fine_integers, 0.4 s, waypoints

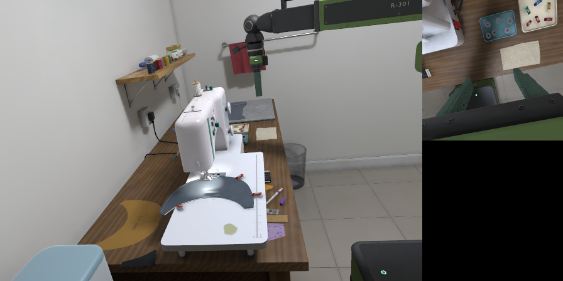R 618 -324 973, 1 1 -100, 0 -100 -1, 81. Camera 602 919 1253, 18 -92 -35, -98 -14 -15
61760,-32443,97350,-31334,-21,-81,8098

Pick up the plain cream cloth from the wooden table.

60645,-43544,97331,-31415,-3,-68,8101
